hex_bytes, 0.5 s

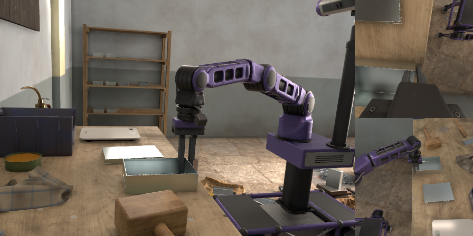R 39 297 814, 0 100 1, 97 0 23, 14. Camera 317, 1 19 98, 100 -6 0

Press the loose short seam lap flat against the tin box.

78A70F7DE9697DE801D33
